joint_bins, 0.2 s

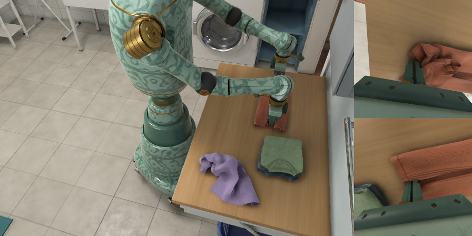R joints 39 -17 0 61 125 119 148, 527 -100 814, -1 0 -100, 0 100 0, 2. L joints 49 20 -50 67 80 -104 63, 531 178 814, 0 -8 -100, -1 -100 8, 4. Torso joints 374. Base. Camera 438 -1022 1790, -24 64 -73, 96 28 -6

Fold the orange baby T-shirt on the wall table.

128 128 128 128 128 128 128 9 128 127 128 127 128 129 127 0 128 128 128 128
